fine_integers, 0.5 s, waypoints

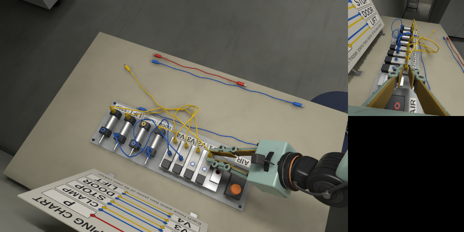R 644 637 81, 71 1 -71, 1 -100 0, 21. Camera 647 814 839, 22 -31 -92, -90 -42 -8
64417,63710,8065,-28983,-153,-12035,2056

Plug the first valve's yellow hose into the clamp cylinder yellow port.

63239,63514,11191,-29143,333,-11812,2060
